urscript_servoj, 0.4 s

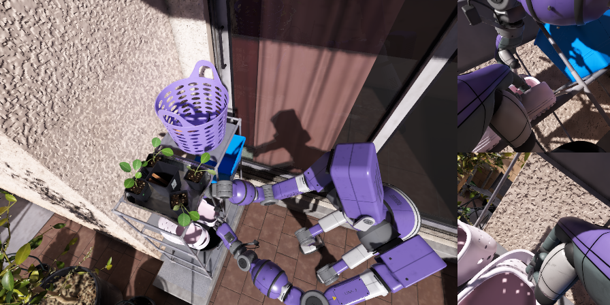R joints 79 19 5 98 -9 -78 19, 692 -407 818, 39 -25 -89, 75 -48 46, 0, tips 22 44 80, 17 47 124, 6 43 75, -10 40 66. L joints 108 2 -93 64 30 12 41, 598 -274 722, 23 -73 -65, -20 62 -76, 69, tips 16 25 118, 20 -85 125, 5 -34 76, -9 -33 67. Torso joints 192. Camera 654 128 1826, -20 -56 -80, -92 40 -5
servoj([1.3743, 0.3383, 0.0956, 1.7141, -0.1632, -1.3617, 0.3333]) # right
rq_move(255) # right
set_thumb([0.022, 0.044, 0.080]) # right
set_index([0.017, 0.047, 0.124]) # right
set_middle([0.006, 0.043, 0.075]) # right
set_ring([-0.010, 0.040, 0.066]) # right
servoj([1.8888, 0.0415, -1.6163, 1.1237, 0.5170, 0.2064, 0.7171]) # left
rq_move(71) # left
set_thumb([0.016, 0.025, 0.118]) # left
set_index([0.020, -0.085, 0.125]) # left
set_middle([0.005, -0.034, 0.076]) # left
set_ring([-0.009, -0.033, 0.067]) # left
set_torso([0.192])

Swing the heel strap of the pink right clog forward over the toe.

servoj([1.2704, 0.3208, 0.0853, 1.9203, -0.2066, -1.3470, 0.3530]) # right
set_index([0.015, 0.058, 0.127]) # right
set_ring([-0.010, 0.040, 0.067]) # right
servoj([1.8476, 0.0165, -1.5567, 1.0639, 0.5040, 0.2861, 0.6804]) # left
rq_move(86) # left
set_thumb([0.015, 0.025, 0.118]) # left
set_index([0.022, -0.074, 0.125]) # left
set_ring([-0.010, -0.033, 0.067]) # left
